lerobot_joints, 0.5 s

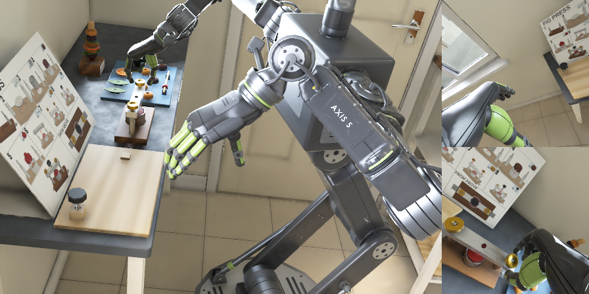R joints 117 77 -123 132 -126 72 -102, 416 -326 121, -1 -1 -100, 95 -30 -1, 22, tips 15 21 124, 15 73 125, 6 43 74, -10 41 66, -21 39 59. L joints 100 79 -61 116 87 -94 36, 406 357 326, 0 -1 -100, -100 0 0, 96, tips 15 12 123, 21 -106 124, 4 -106 125, -13 -107 122, -28 -104 102. Torso joints 434. Base. Camera 613 987 806, -28 -78 -56, -96 26 13
{"right_j1.pos": 117.4, "right_j2.pos": 77.2, "right_j3.pos": -123.3, "right_j4.pos": 131.6, "right_j5.pos": -126.1, "right_j6.pos": 71.8, "right_j7.pos": -101.5, "right_grip.pos": 23, "right_thumb_x.pos": 14.7, "right_thumb_y.pos": 21.2, "right_thumb_z.pos": 124.2, "right_index_x.pos": 14.8, "right_index_y.pos": 72.6, "right_index_z.pos": 125.5, "right_middle_x.pos": 5.8, "right_middle_y.pos": 43.2, "right_middle_z.pos": 73.6, "right_ring_x.pos": -10.0, "right_ring_y.pos": 40.7, "right_ring_z.pos": 66.2, "right_little_x.pos": -21.1, "right_little_y.pos": 39.4, "right_little_z.pos": 59.3, "left_j1.pos": 99.7, "left_j2.pos": 79.2, "left_j3.pos": -60.8, "left_j4.pos": 116.3, "left_j5.pos": 86.7, "left_j6.pos": -94.0, "left_j7.pos": 35.8, "left_grip.pos": 100, "left_thumb_x.pos": 15.1, "left_thumb_y.pos": 12.0, "left_thumb_z.pos": 123.1, "left_index_x.pos": 21.1, "left_index_y.pos": -105.7, "left_index_z.pos": 124.2, "left_middle_x.pos": 4.0, "left_middle_y.pos": -106.2, "left_middle_z.pos": 125.3, "left_ring_x.pos": -12.5, "left_ring_y.pos": -106.9, "left_ring_z.pos": 121.5, "left_little_x.pos": -28.1, "left_little_y.pos": -104.4, "left_little_z.pos": 102.2, "t1.pos": 433.5, "forward.pos": 0.0, "left.pos": 0.0, "turn_left.pos": 0.0}

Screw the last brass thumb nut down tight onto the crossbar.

{"right_j1.pos": 117.0, "right_j2.pos": 85.9, "right_j3.pos": -121.3, "right_j4.pos": 124.0, "right_j5.pos": -105.6, "right_j6.pos": 51.4, "right_j7.pos": -154.9, "right_grip.pos": 23, "right_thumb_x.pos": 14.6, "right_thumb_y.pos": 21.3, "right_thumb_z.pos": 124.2, "right_index_x.pos": 14.5, "right_index_y.pos": 72.3, "right_index_z.pos": 125.5, "right_middle_x.pos": 6.2, "right_middle_y.pos": 43.2, "right_middle_z.pos": 73.6, "right_ring_x.pos": -10.0, "right_ring_y.pos": 40.7, "right_ring_z.pos": 65.8, "right_little_x.pos": -21.5, "right_little_y.pos": 39.4, "right_little_z.pos": 58.6, "left_j1.pos": 99.7, "left_j2.pos": 79.2, "left_j3.pos": -60.8, "left_j4.pos": 116.3, "left_j5.pos": 86.7, "left_j6.pos": -94.0, "left_j7.pos": 35.8, "left_grip.pos": 100, "left_thumb_x.pos": 15.1, "left_thumb_y.pos": 12.0, "left_thumb_z.pos": 123.1, "left_index_x.pos": 21.1, "left_index_y.pos": -105.6, "left_index_z.pos": 124.2, "left_middle_x.pos": 4.0, "left_middle_y.pos": -106.2, "left_middle_z.pos": 125.3, "left_ring_x.pos": -12.5, "left_ring_y.pos": -106.9, "left_ring_z.pos": 121.5, "left_little_x.pos": -28.1, "left_little_y.pos": -104.4, "left_little_z.pos": 102.2, "t1.pos": 433.6, "forward.pos": 0.0, "left.pos": 0.0, "turn_left.pos": 0.0}
